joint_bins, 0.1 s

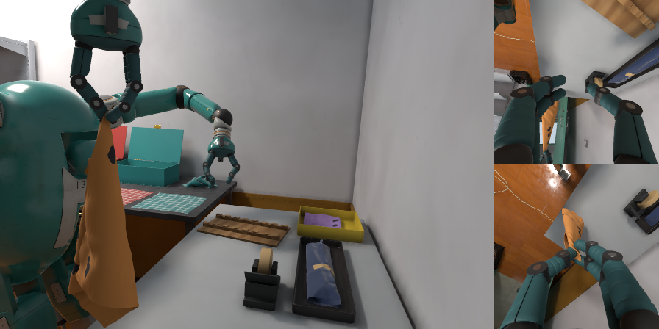R joints 122 86 -85 90 115 -109 -6, 426 -361 410, 0 0 -100, 78 63 0, 0, tips 0 -7 146, 12 5 148, -12 1 146. L joints 97 82 -92 110 -53 43 43, 466 169 204, 14 -60 -79, 98 22 1, 32, tips 0 25 146, 12 -24 147, -12 -24 147. Torso joints 478. Base. Camera 694 -787 420, -15 97 -17, 99 16 5

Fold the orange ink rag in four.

128 127 128 129 129 129 135 1 128 128 128 128 128 128 128 128 128 125 129 130 128 131 126 125 65 128 128 128 128 128 128 128 128 128 128 128 128 128
